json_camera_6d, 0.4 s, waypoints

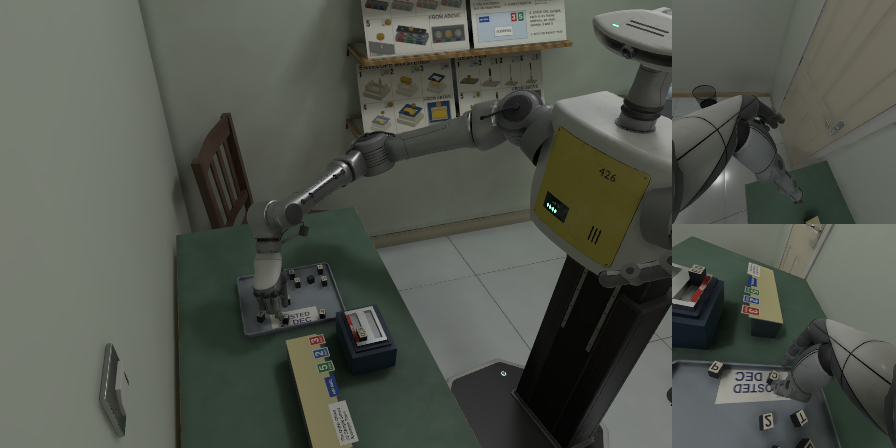R -131 209 1191, 19 80 57, -18 60 -78, 13, tips 15 30 134, 16 72 135, 7 47 80, -11 44 71. L 292 100 456, -75 51 42, -20 -79 59, 104, tips 9 10 133, 25 -112 135, 6 -113 135, -11 -113 131. Base. Camera 939, 0 -80 -61
{"right": {"position": [-0.131, 0.209, 1.191], "rotation": [0.965, -0.045, -0.257, -0.180, 0.597, -0.782], "gripper": 0.013, "thumb": [0.015, 0.030, 0.134], "index": [0.016, 0.072, 0.135], "middle": [0.007, 0.047, 0.080], "ring": [-0.011, 0.044, 0.071]}, "left": {"position": [0.292, 0.100, 0.456], "rotation": [-0.630, -0.357, -0.690, -0.198, -0.785, 0.587], "gripper": 0.104, "thumb": [0.009, 0.010, 0.133], "index": [0.025, -0.112, 0.135], "middle": [0.006, -0.113, 0.135], "ring": [-0.011, -0.113, 0.131]}, "base": [0.000, 0.000, 0.000]}

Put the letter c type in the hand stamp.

{"right": {"position": [-0.127, 0.226, 1.201], "rotation": [0.966, -0.047, -0.254, -0.176, 0.598, -0.782], "gripper": 0.013, "thumb": [0.015, 0.030, 0.134], "index": [0.016, 0.070, 0.135], "middle": [0.007, 0.047, 0.079], "ring": [-0.011, 0.044, 0.071]}, "left": {"position": [0.292, 0.100, 0.456], "rotation": [-0.630, -0.357, -0.690, -0.198, -0.785, 0.588], "gripper": 0.104, "thumb": [0.009, 0.010, 0.133], "index": [0.025, -0.112, 0.135], "middle": [0.006, -0.113, 0.135], "ring": [-0.011, -0.113, 0.131]}, "base": [0.000, 0.000, 0.000]}
